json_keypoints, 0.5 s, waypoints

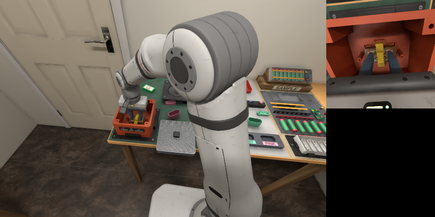R 409 343 42, 0 0 -100, -3 100 0, 31. Base. Head 8 48. Camera 2 161 579, 66 9 -74, 14 -99 0
{"arm": {"points": [409.6, 343.2, 162.0, 410.0, 318.0, 42.0, 408.2, 368.7, 42.1]}, "base": [0.0, 0.0, 0.000], "head": [0.140, 0.837]}

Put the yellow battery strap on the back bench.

{"arm": {"points": [408.3, 342.7, 161.8, 409.5, 325.3, 41.8, 408.2, 360.4, 41.9]}}
